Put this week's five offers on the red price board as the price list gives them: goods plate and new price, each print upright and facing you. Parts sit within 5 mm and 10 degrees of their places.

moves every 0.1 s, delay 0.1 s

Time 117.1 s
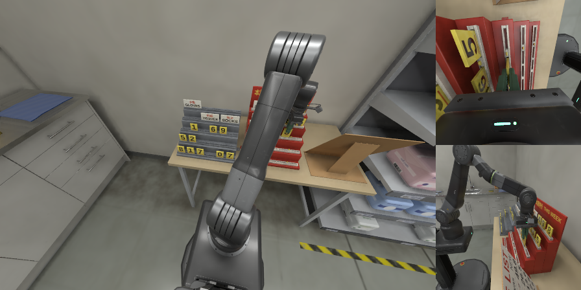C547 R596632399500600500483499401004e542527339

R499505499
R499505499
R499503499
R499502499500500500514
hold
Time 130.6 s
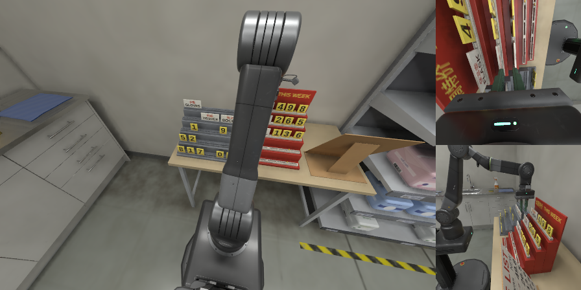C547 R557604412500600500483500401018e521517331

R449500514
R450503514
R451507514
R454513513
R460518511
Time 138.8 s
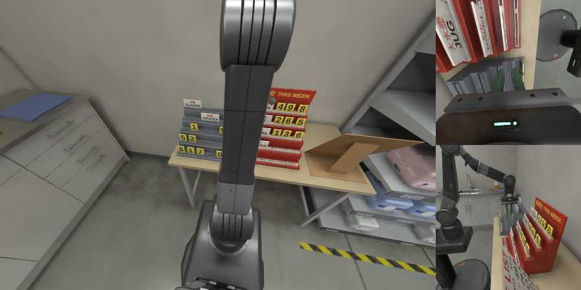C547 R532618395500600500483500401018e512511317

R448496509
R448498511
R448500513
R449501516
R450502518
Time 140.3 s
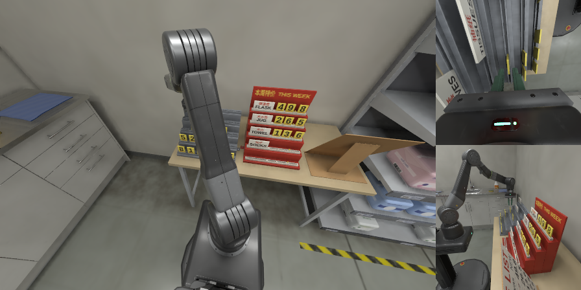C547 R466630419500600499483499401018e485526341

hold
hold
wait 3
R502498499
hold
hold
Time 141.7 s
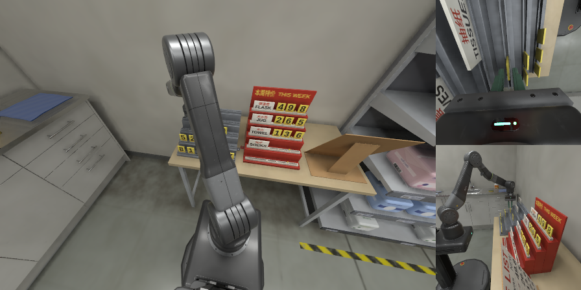C547 R466638419500600500483500401018e484528344

R501504499
R501500499500500500500
hold
hold
hold
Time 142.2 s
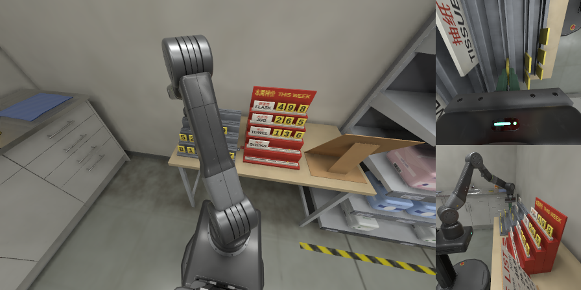C547 R466640419500600500483500401004e483529344

hold
R501491498
R501482498
R504475498
R510473496
R524476493
R537480490
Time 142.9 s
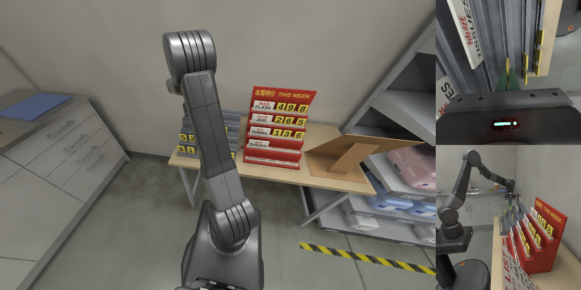C547 R469630418500600500483500401004e488524338

R546483487
R551486485
R554488485
R554490485
R554492485
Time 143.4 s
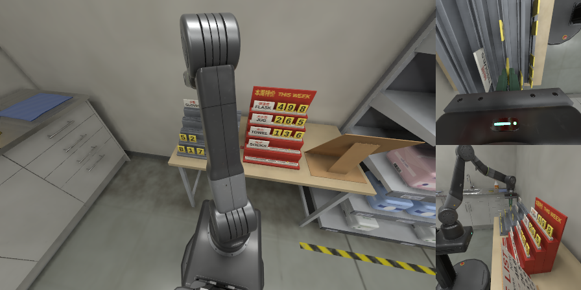C547 R494622411499600500483500401004e501517330

R554492485
R554493485
R554494485
R554494485
R554494485
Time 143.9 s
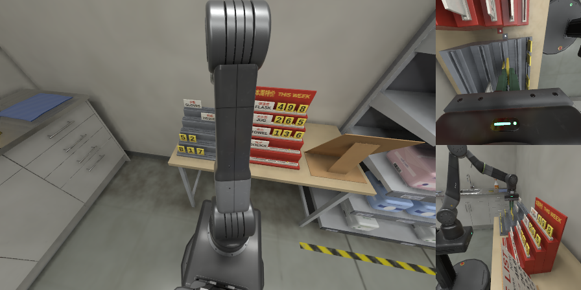C547 R523619404499600500483500401004e511514324

R554494485
R554494485
R554494485
R553495485
R552500485
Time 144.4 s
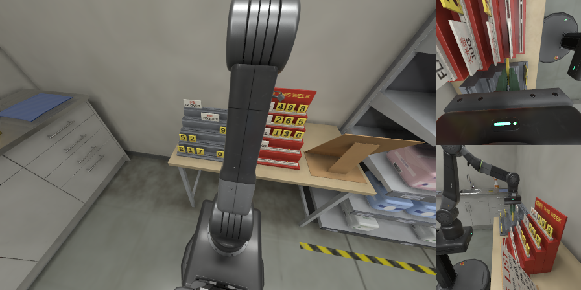C547 R553616396499600500483500401004e520513321

R551505486
R545515488
R537524490
R528535492
R520541494
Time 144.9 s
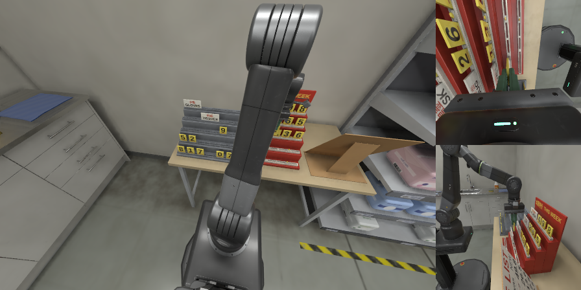C547 R577623390499600500483500401004e531517327

R511541496
R505535498
R501526498
R500517499
R499508499
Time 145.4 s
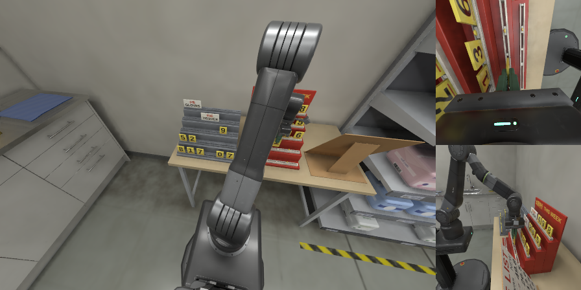C547 R581642388500600500483500401004e537522336

hold
hold
hold
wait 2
R498500500
hold
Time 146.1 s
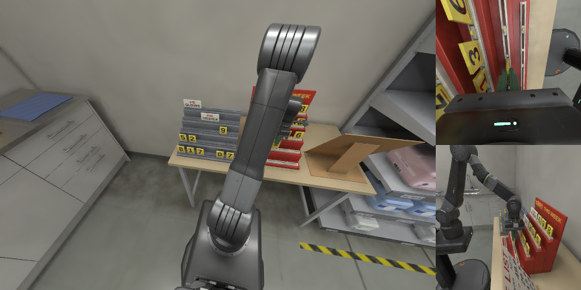C547 R581644389500600500483500401004e537523336

hold
R499499499
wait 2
R499500499
R499502499
R500504499
R500505499
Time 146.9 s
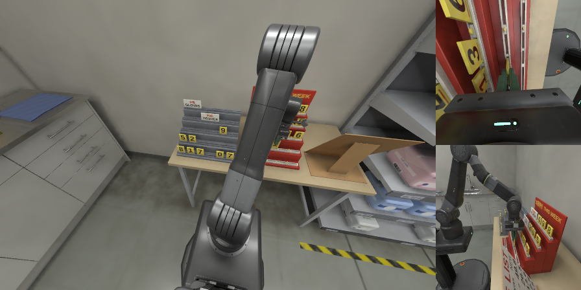C547 R581645389500600500483500401004e537523337

R499505499
R499505499
R499504499
R500503499
R500502499500500500514
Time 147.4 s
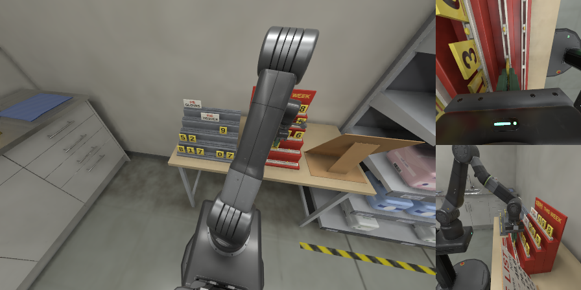C547 R581648389500600500483500401004e538524338

hold
hold
hold
hold
hold
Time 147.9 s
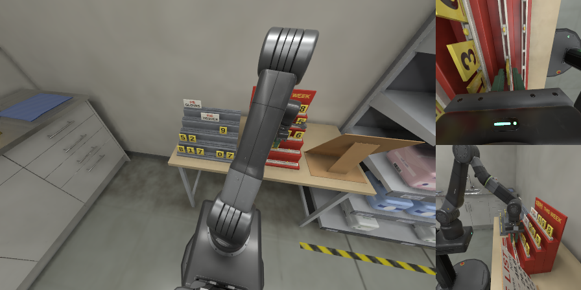C547 R581648389500600500483500401018e538524338

hold
R499499499
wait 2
R499492499
R499482499
R498470499
R496461500
R490456501
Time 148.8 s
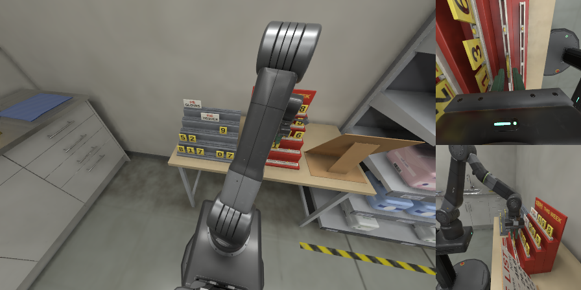C547 R580637389500600500483500401018e534520332

R482458502
R473465502
R465474504
R457484505
R451493506
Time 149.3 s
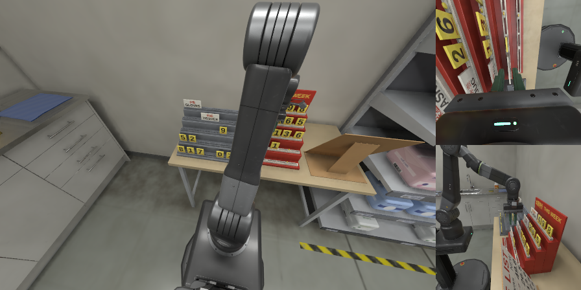C547 R565620391500600500483500401018e524514322

R448500507
R447504507
R448506506
R448506506
R448506507
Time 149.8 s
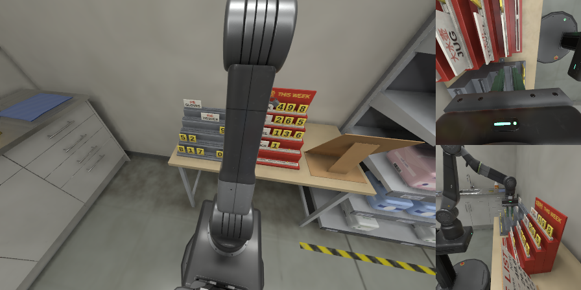C547 R537622395500600500483500401018e514513321

R448506507
R448506507
R448506507
R448507507
R449507506
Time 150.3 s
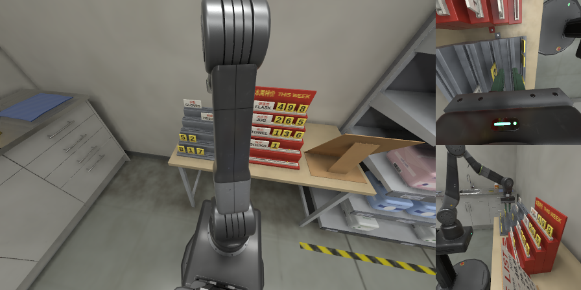C547 R509626399501600500483500401018e505514323

R449507506
R449508507
R449510507
R450512507
R452513507
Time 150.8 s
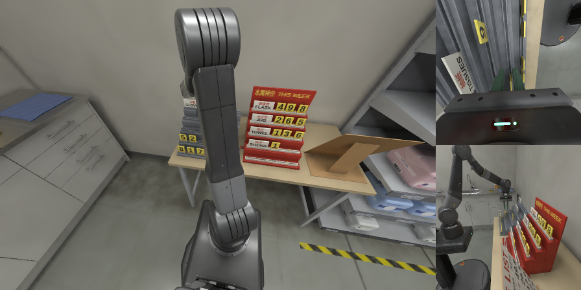C547 R481631403501600500483500401018e494518329

R455515506
R464517504
R474518503
R485516501
R494512500
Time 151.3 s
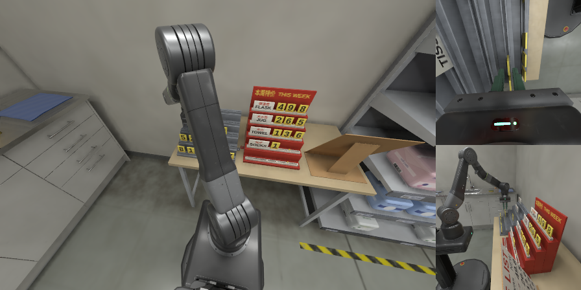C547 R463640405500600500483500401018e484523336

R499506499
hold
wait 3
R502499498
hold
R502499499
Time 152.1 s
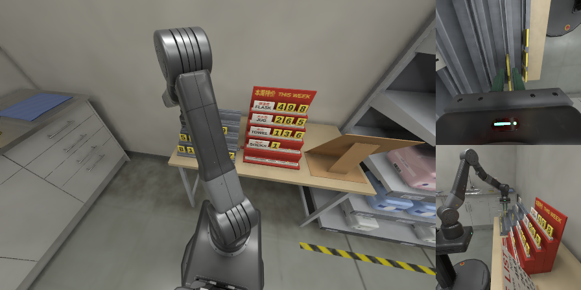C547 R463642405500600500483500401018e483524337

hold
hold
hold
R501508499
R501516499
R501520499
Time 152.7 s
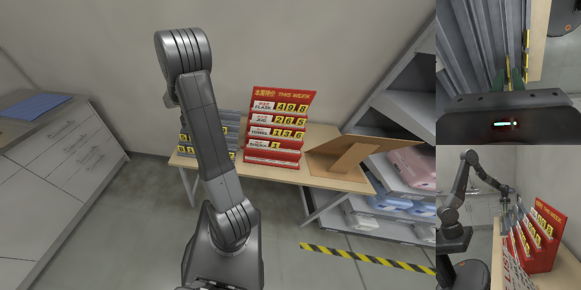C547 R463645405500600500483500401018e482525338

R501518499500500500482
R501512499
hold
R501500499
hold
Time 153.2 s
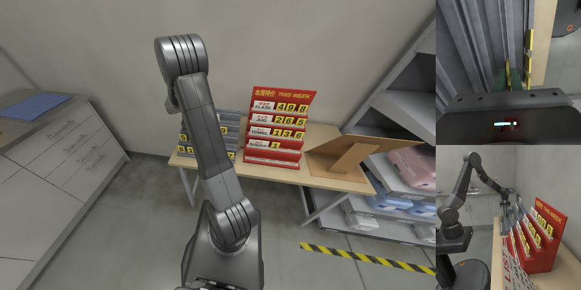C547 R463651405500600500483500401004e481528341

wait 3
R500491499
R501482498
R504474498
R510470498
R523469496
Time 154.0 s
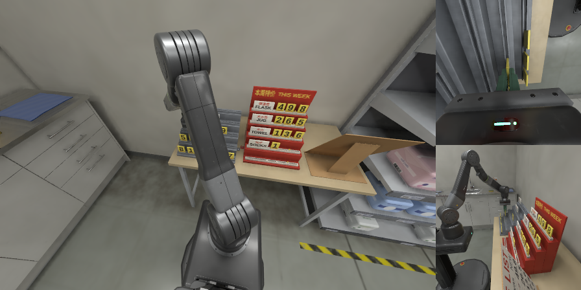C547 R464643405500600500483500401004e484523336

R536472493
R545477492
R550480492
R553483492
R554485491
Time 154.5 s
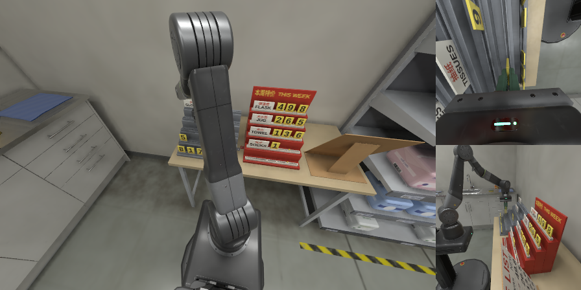C547 R486630402499600500483500401004e497516327

R554487491
R553487491
R553487492
R554487491
R554487491
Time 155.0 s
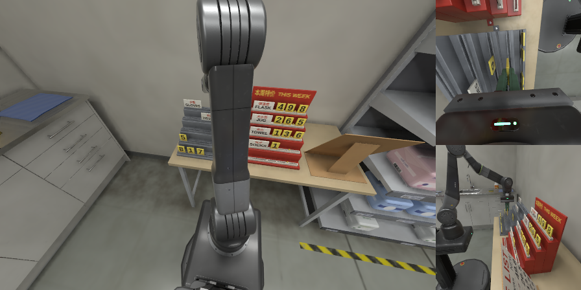C547 R514623398499600500483500401004e508513321

R553487491
R553486492
R553486492
R553487492
R553487492
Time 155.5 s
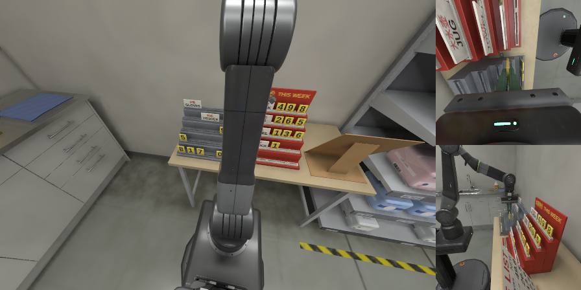C547 R543616394499600500483500401004e517512318

R553487492
R553488491
R553491492
R551495492
R546504493
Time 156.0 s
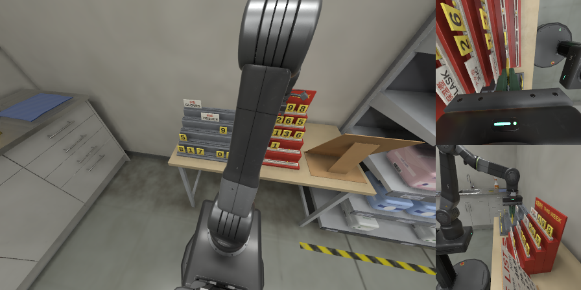C547 R572610390499600500483500401004e527513320

R540514493
R534525494
R528534495
R520542497
R513546498
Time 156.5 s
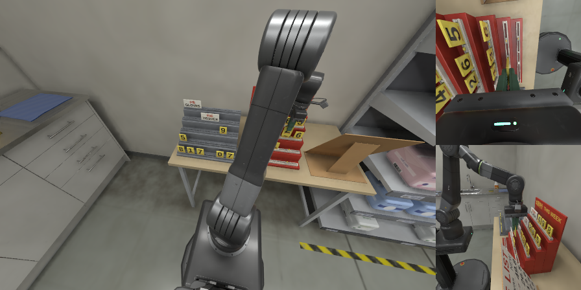C547 R591623387499600500483499401004e538519329

R507542498
R502535498
R499525499
R499517499
R499508499
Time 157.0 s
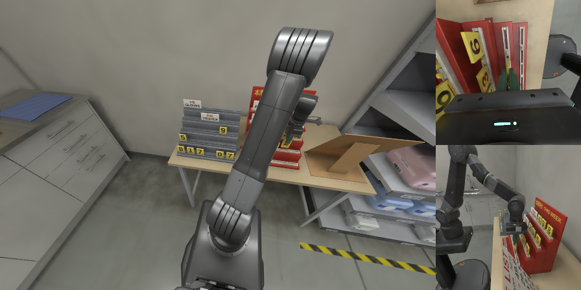C547 R594642386500600500483499401004e543525336

hold
hold
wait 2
R498499500
hold
R498499499
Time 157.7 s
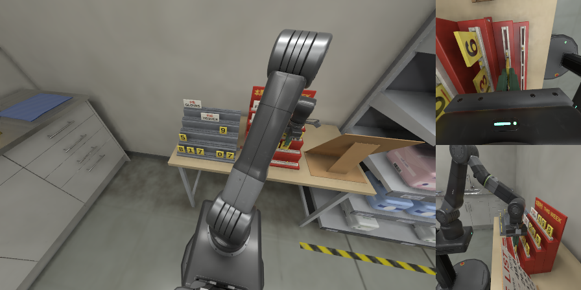C547 R594644386500600500483500401004e543525337

hold
hold
hold
R499500500
R499501500
R500503499
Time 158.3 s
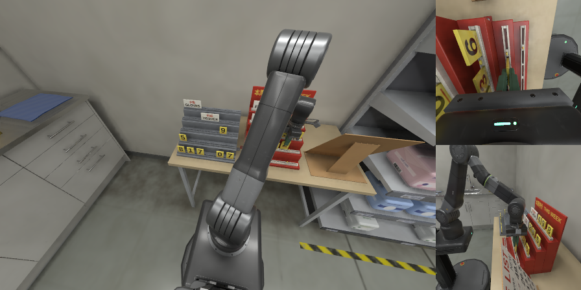C547 R594644387500600500483500401004e543525337

R500504499
R499505499
R499505499
R499505499
R499504499
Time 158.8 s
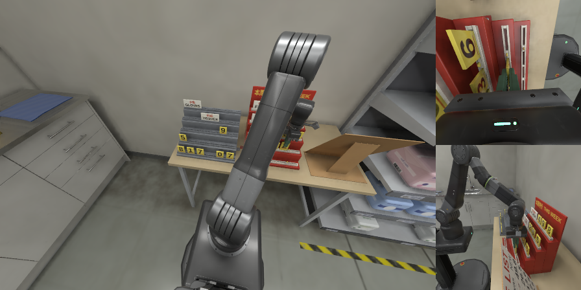C547 R594647386500600500483500401004e544526338

R499503499
R499502499500500500514
hold
hold
hold
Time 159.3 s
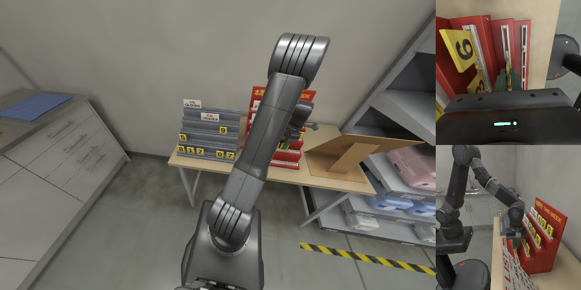C547 R594648386500600500483500401018e545527339

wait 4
R499491500
R499481500
R498468499
R496459499
R489457500
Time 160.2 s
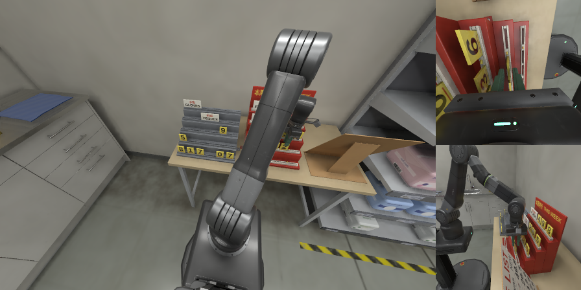C547 R593638386500600500483500401018e541522333

R481462500
R473473501
R465485501
R456496501
R449503502
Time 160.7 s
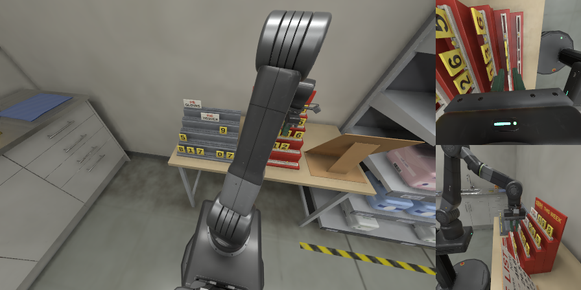C547 R580624387500600500483500401018e530516325

R446506502
R445507502
R446507502
R445507502
R445507502
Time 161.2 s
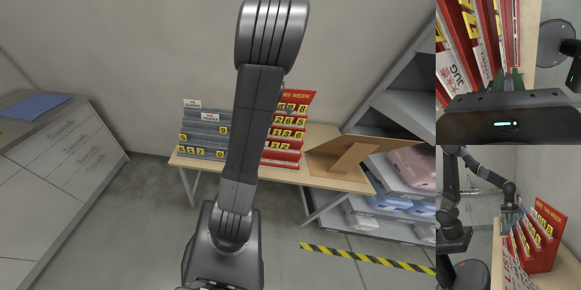C547 R551628389500600500483500401018e518513322

R445507503
R446507503
R446507502
R446507502
R445508502
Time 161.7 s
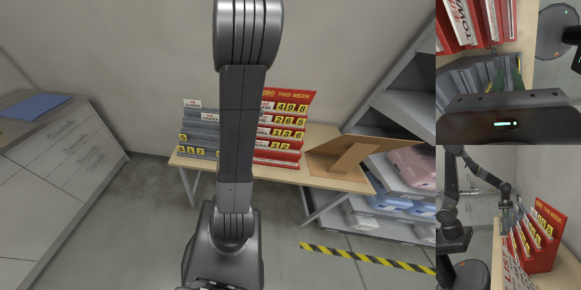C547 R522632390501600500483500401018e508513321

R445508503
R446508503
R446508503
R446509502
R446509503
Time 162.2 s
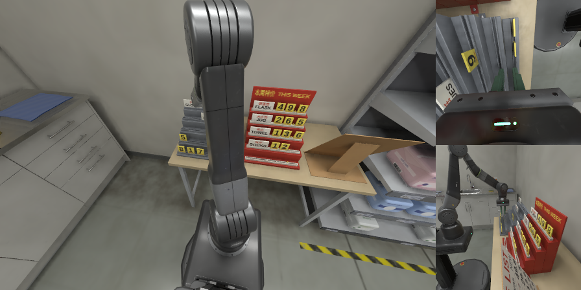C547 R492636392501600499483500401018e497515325

R446510503
R446512503
R447513503
R449514503
R452516503
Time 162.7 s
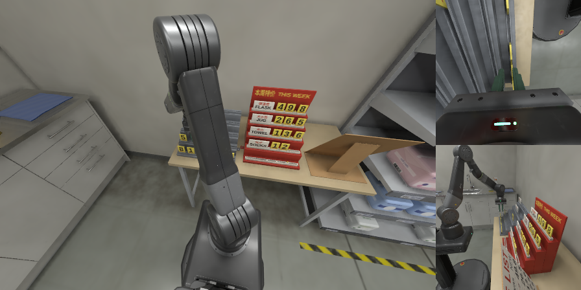C547 R463643393501600500483500401018e482521330

R460517502
R470518501
R483516501
R493513500
R498507499
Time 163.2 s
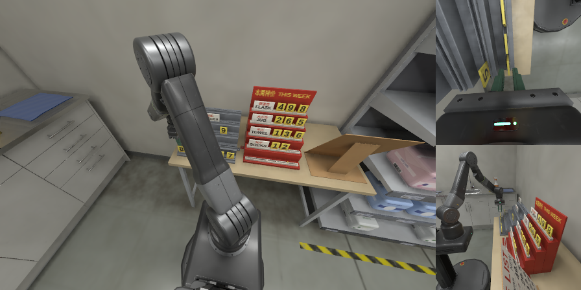C547 R447652394500600500483500401018e473527335

hold
hold
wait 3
R502499500
hold
hold
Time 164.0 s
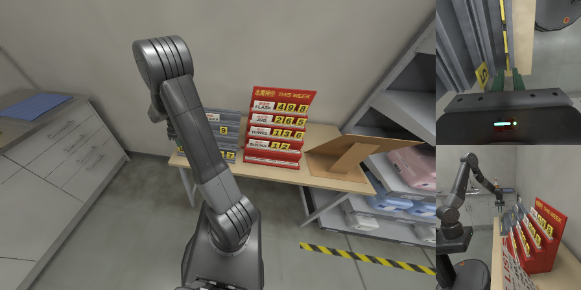C547 R447653394500600500483500401018e472528336

hold
R501508498
R501516498
R501520498
R501518499500500500482
R501511499
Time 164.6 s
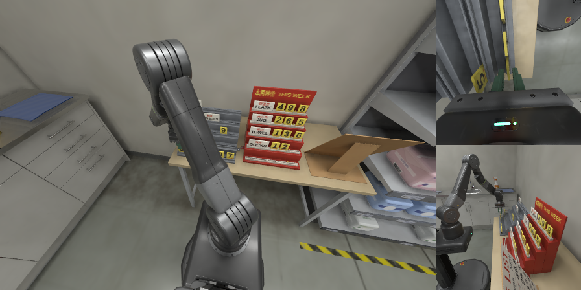C547 R447660394500600499483499401018e469531339

R501504499
R501500499
hold
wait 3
R500492499
R501481499
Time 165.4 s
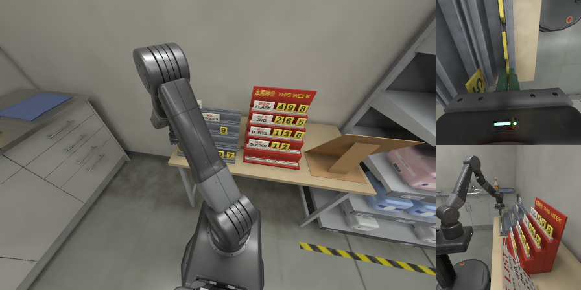C547 R447662394500600500483500401004e469531339

R503467499
R506457498
R513454498
R522456498
R534461497
